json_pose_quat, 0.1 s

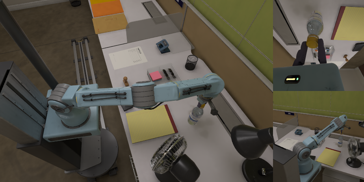R 749 -71 220, 1 1 -100, -94 -34 -2, 30. Base. Camera 362 -474 1000, 6 58 -81, 99 -14 -3
{"arm": {"position": [0.749, -0.071, 0.220], "rotation": [0.010, -0.818, 0.575, -0.002], "gripper": 0.030}, "base": [0.000, 0.000, 0.000]}

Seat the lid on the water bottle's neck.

{"arm": {"position": [0.749, -0.069, 0.216], "rotation": [0.007, -0.776, 0.631, 0.001], "gripper": 0.000}}
